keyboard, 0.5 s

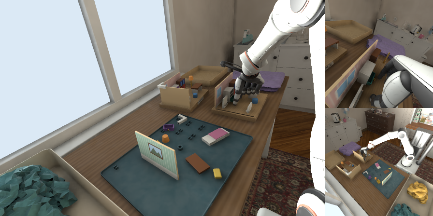R 344 436 813, -18 97 14, 61 0 79, 35, tips 21 27 177, 21 106 178, 9 61 105, -14 57 94, -30 56 84. Base. Camera 486, -7 47 88, 99 14 0

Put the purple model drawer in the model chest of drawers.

> a15 f1 s10 j1
